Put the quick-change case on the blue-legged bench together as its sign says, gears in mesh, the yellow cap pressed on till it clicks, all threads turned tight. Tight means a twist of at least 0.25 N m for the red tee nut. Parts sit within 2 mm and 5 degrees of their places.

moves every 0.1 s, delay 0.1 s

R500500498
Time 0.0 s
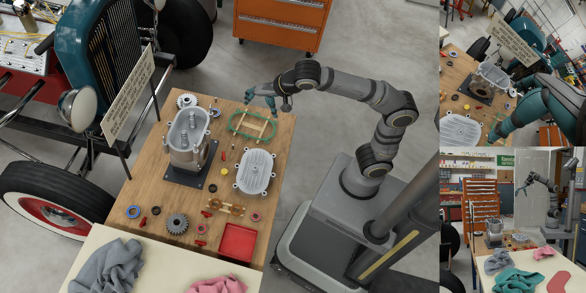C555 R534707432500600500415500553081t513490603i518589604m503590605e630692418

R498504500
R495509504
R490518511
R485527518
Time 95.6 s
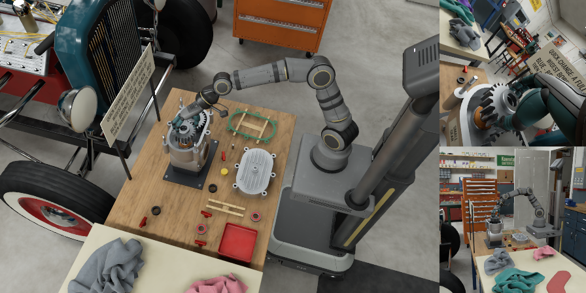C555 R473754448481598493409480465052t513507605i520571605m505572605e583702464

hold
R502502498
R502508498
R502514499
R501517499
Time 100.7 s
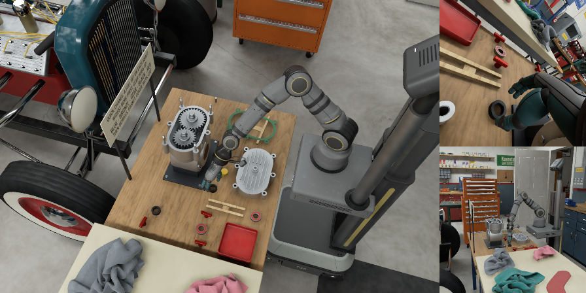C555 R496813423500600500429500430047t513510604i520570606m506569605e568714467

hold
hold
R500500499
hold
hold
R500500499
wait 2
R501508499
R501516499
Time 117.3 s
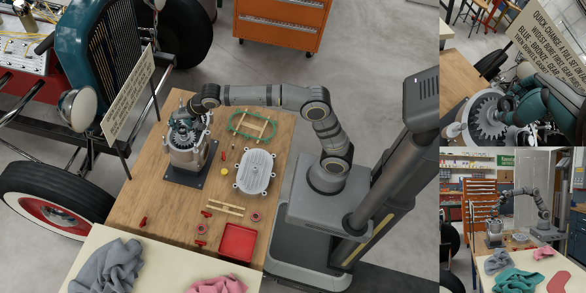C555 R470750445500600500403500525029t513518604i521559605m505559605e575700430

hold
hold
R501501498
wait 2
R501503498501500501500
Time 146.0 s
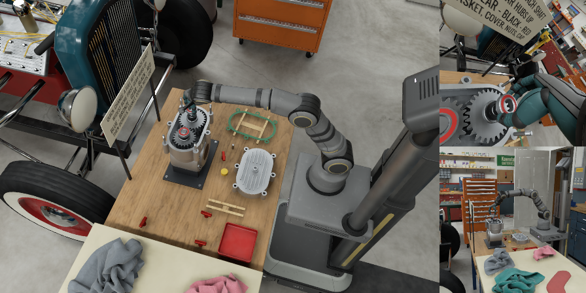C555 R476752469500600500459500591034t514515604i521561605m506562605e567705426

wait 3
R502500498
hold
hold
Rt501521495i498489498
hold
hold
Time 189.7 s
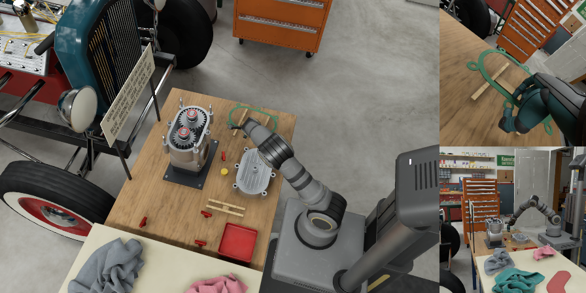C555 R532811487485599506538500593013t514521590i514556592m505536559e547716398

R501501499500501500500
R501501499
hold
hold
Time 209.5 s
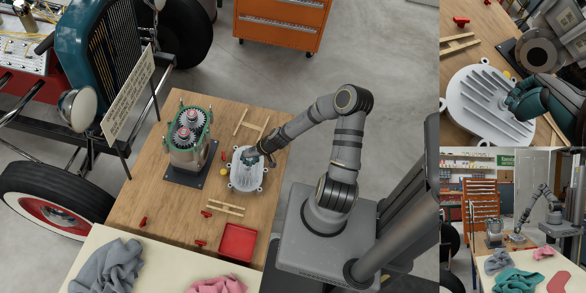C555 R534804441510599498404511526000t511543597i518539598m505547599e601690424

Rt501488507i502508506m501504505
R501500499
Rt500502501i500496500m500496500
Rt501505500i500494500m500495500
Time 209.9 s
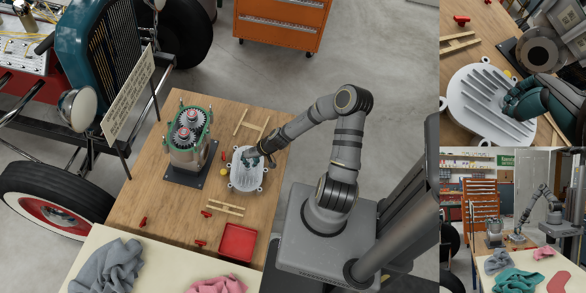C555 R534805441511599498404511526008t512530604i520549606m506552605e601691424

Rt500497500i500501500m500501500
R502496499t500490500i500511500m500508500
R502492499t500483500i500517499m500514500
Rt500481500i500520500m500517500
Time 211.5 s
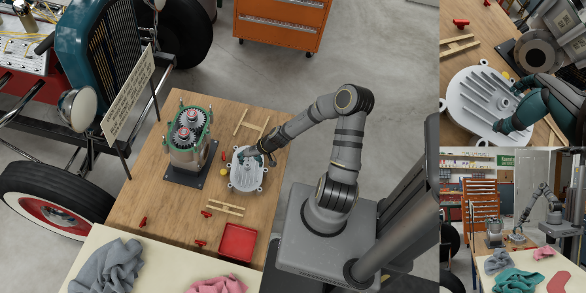C555 R534802441511599498404511526061t512502605i520576605m506576605e600688422

R501500499
hold
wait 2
R498499501500498500500
R493497502500496500500
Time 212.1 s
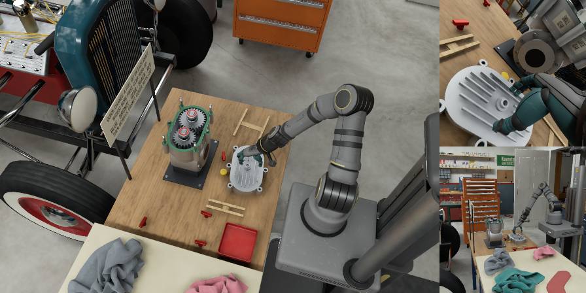C555 R534802441511599498404511526061t512502605i520576605m506576605e600688422

R486497504500492500500
R482499505500490501500
R484506504500491501500
R488514502499493501500
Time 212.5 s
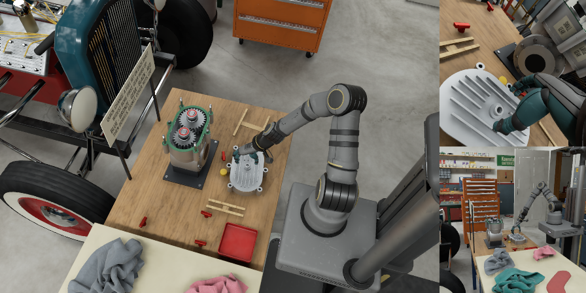C555 R529801443510599499402511517061t512502605i520576605m506576605e594687422

R494521501
R498524500
R501522500
R502518499
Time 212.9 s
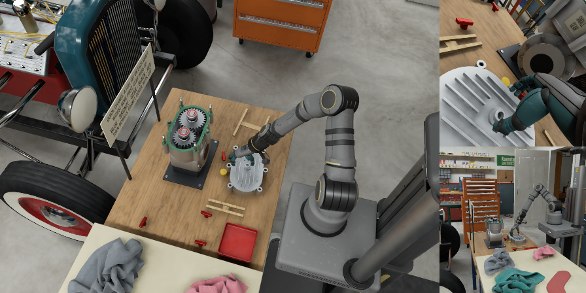C555 R526808444510599498401510513061t512502605i520576605m506576605e592694427

R502511499
hold
R502506498500500499500t500505500i501495500m500495501
hold
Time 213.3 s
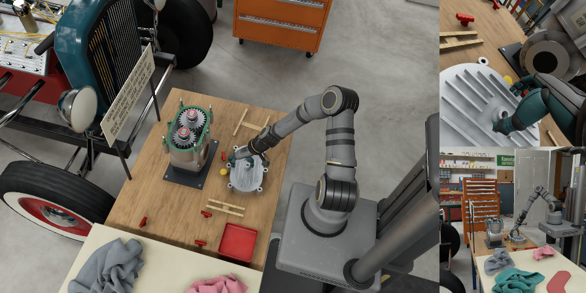C555 R526810444509600499401509513061t512502605i519576605m506575605e593696429

Ri500495500
Rt501500500i500494500m500495500
Ri500494500
Ri500494500
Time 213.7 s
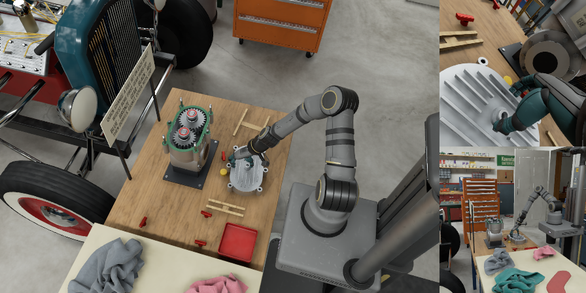C555 R526810444509600499401509513057t512503604i520572605m506572605e593696429

Rt500501500m500495500
Rt500501500
Rm500500501
hold
Ri500494500m500501500
Ri500494500
hold
R504505499t501513500m500495500
Rt503538494i499482498m499483496
Rt506556479i497471493m499473490
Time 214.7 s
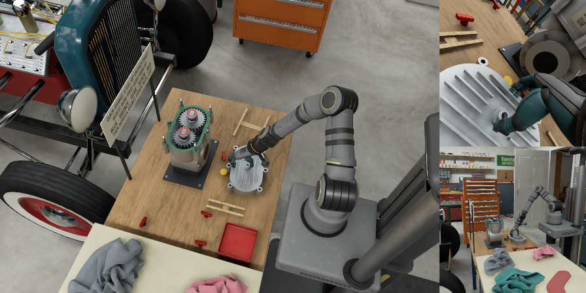C555 R526810444509600499401509513054t512504604i520570605m506569605e593696429

Rt507560473i497467491m499470488
Rt507559471i497466489m499469487
Rm499468487
hold
R503503498
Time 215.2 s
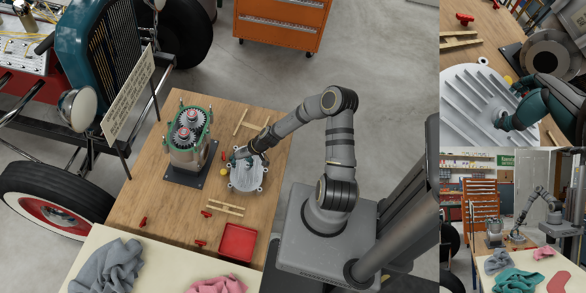C555 R526810444509600499401509513050t512506605i521568605m500568604e593696429

R503500499
R503496499
R503492499
R503488499
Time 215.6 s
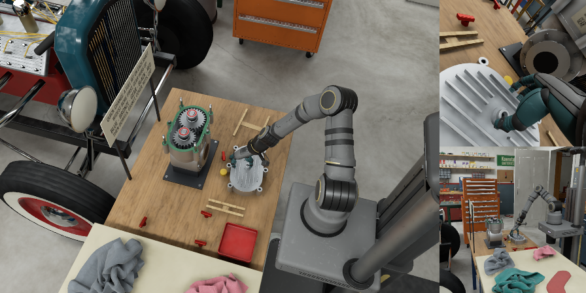C555 R526810444510599499401510512050t512506605i521568605m497568604e592696428

R502484498
R502485498
R502486499t503559471i496466489m507469487
hold
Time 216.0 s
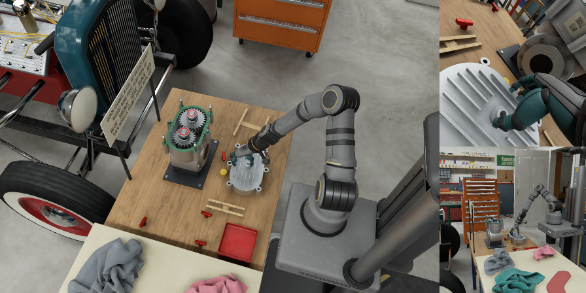C555 R526805444510600499401510513049t515506605i521568605m498567604e592692426

hold
hold
R502498498
R502497498
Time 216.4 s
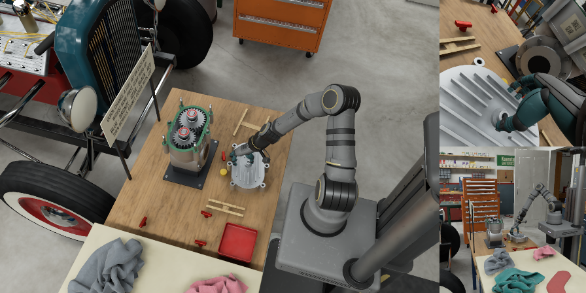C555 R526804444510600499401510513050t509505605i524566605m501568605e592691425

R501494498
R501489498
R500483498
R499477497500501499500
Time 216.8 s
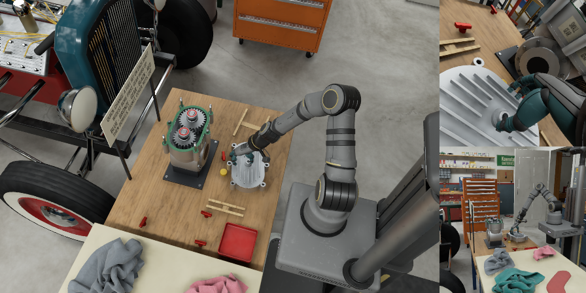C555 R526803444510600499401510513050t508505605i524566605m501568605e592690424

R497471497
R496465496500501499500t511560470i493467488
R493458495500501499500
R491452495500502499500m503467485
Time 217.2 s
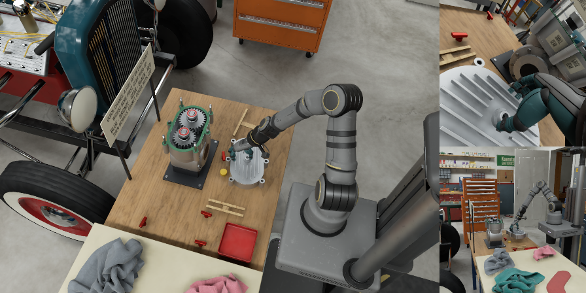C555 R524793443510600499401510514050t508506604i518567605m500568605e590683418

R489448495t509559471i502469491
R486453495500502500500t506525482i501481493m501486496
R485454497500502500500t506523484i501480492m500489499
R489466498t499482510i503506504m501511511
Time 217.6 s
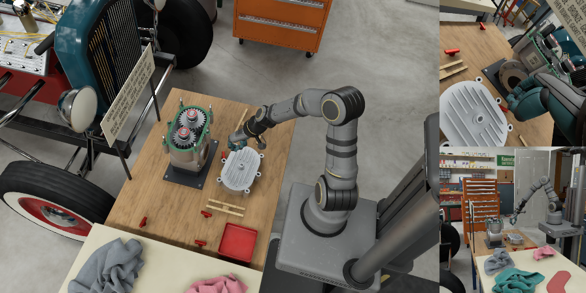C555 R520777442510599499402510516000t514545595i518548602m504537594e584672404

Rt499486508i501503503m501510510
R500494499t499488507i501502502m501508508
Rt498496504i501498501m501501503
Rt499501501i500496500m500497501
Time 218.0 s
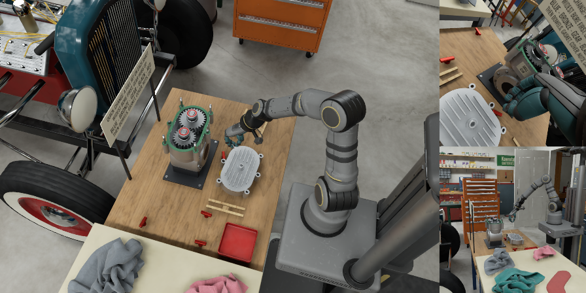C555 R517770442511599499402511517003t513532604i520550605m505545605e582669397

R503502499t500494500i500502500m500507500
R504508499500502501500t500488500i500509500m500513500
R506516500500504502500t500483500i500515500m500519500
R509528501500507504500t500481500i500518500m500519500
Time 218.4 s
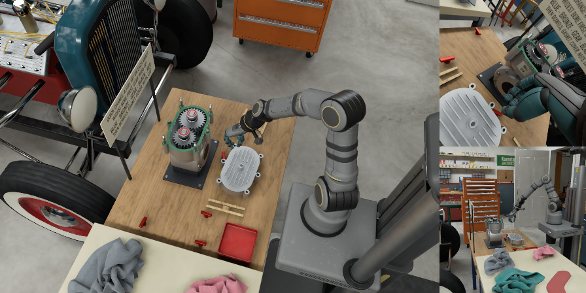C555 R517771441510599499402510518014t513526604i520553605m505552605e583669397

R512538502500509506500t500481500i500519500m500519500
R514546501500510507500t500484500i500515500m500515500
R514548501501511507500
R510545501501509506500
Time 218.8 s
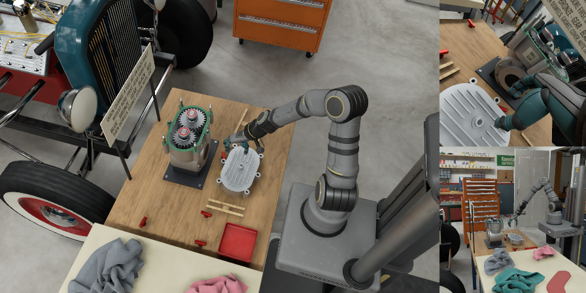C555 R520783442504600498404504528056t513506605i520574605m505574605e588674408

R506540501501507505500
R502533500
R501526499
R501516499
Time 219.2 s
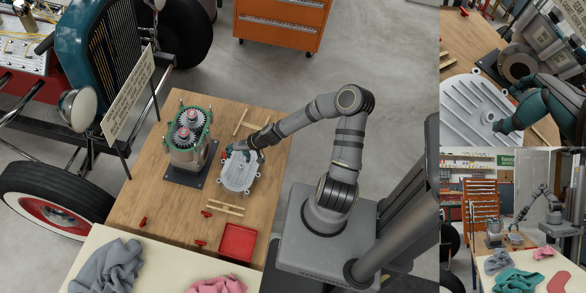C555 R521796443499600498406499535061t513502605i520576605m505576605e602690424

hold
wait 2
R501501499
R500506499
R500512499
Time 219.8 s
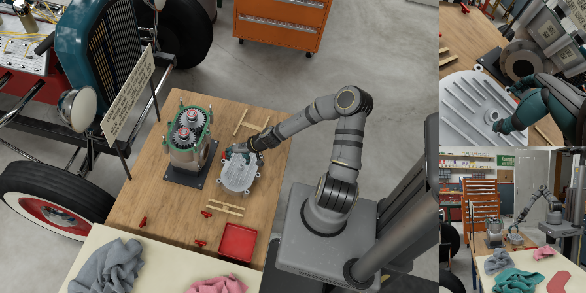C555 R521799443499600499406499535061t512502605i520576605m505576605e603695426

R499519500499500500500
R499522500
R499521499
R500517499
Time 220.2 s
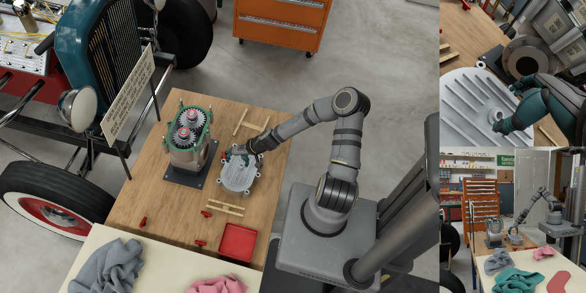C555 R520804443499600498406499535061t512502605i520576605m505576605e602700429

R501511499
hold
Rt500505500i500495500m500495501
hold
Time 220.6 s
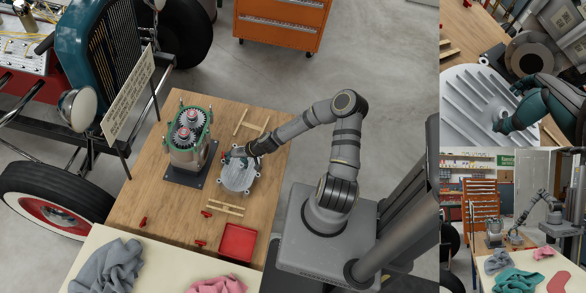C555 R520807443498600498406498535061t513502605i520576605m505575605e603704431

Ri500495500
Rt500499500i500494500m500495500
Ri500494500
Ri500495500
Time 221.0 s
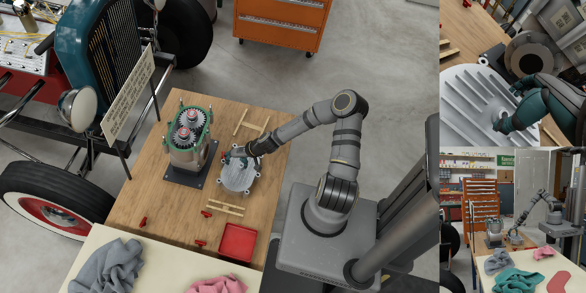C555 R520807443497600499406498535057t513503604i520572605m505574605e603704431

Ri500494500m500495500
hold
Rm500500501
hold
Ri500494500
Rt500510500i499495500m500496500
Rt502528498i498487499m500487498
Rt503544489i498478496m499479494
Rt504547487i498475495m499477493
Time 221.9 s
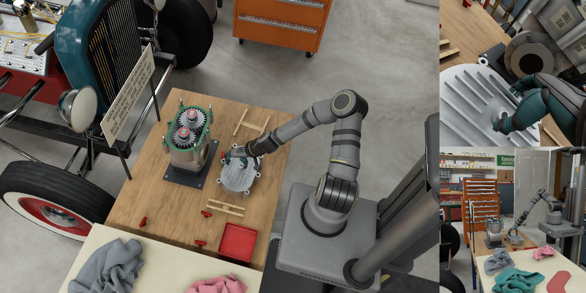C555 R520807443498600498406498535052t512505605i520569605m505569605e603704431

Rt504547485i498474494m499476492
R502505499i498473494m500475492
hold
hold
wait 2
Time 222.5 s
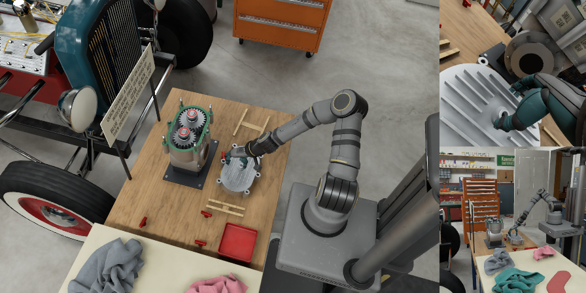C555 R520807443498600498406498535050t513506605i521569605m506569605e603704431

R503502499
R503498499500500498500
R502495499499500497500
R501493498499500496500
R500492498498500494500
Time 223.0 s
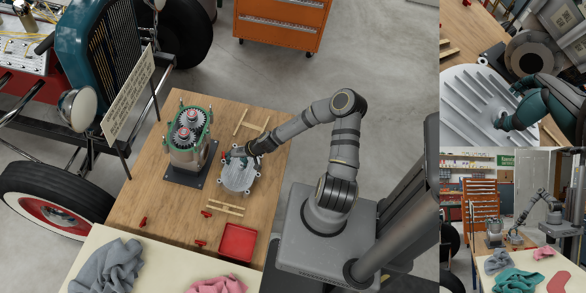C555 R520807443499600498406500535050t513506605i521569605m506569605e602703431

R498489499498500492500
R497489500499500492500
R497490500499500493500
R499490499
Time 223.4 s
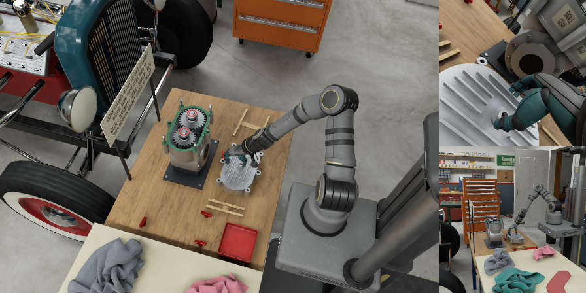C555 R519804443507600496407508535050t512506605i521568605m507569605e593694427

hold
hold
Rt506547485i497474494
R503499498500500498500
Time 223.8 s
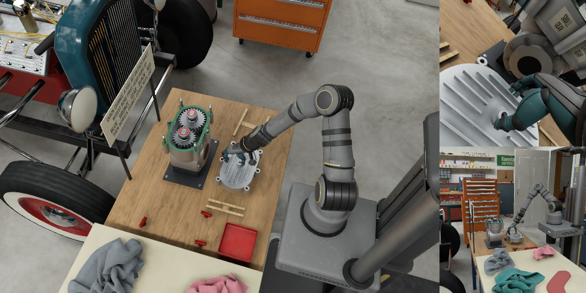C555 R518802444509600496407510535050t512506605i521568605m507569605e587690424

hold
hold
R503499497499500499500
hold
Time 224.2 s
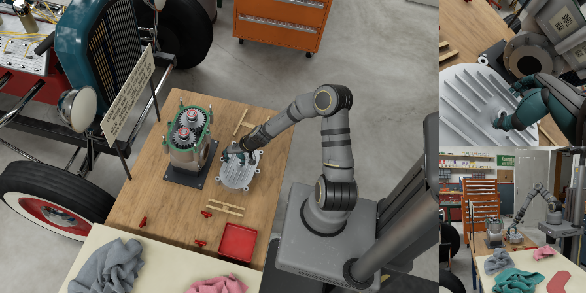C555 R518802444510599496407511535050t514506605i521569605m507569605e586689424

hold
hold
hold
R503500497
R504501496
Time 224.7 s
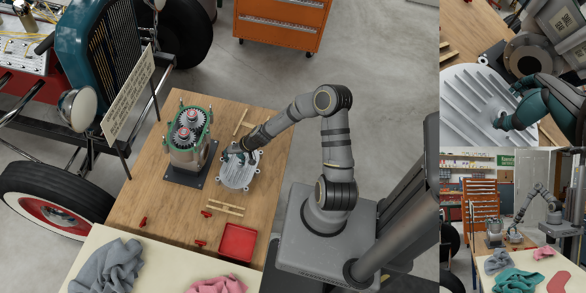C555 R518802444510599496407511535050t514506605i521568605m507569605e586689424

hold
hold
hold
hold
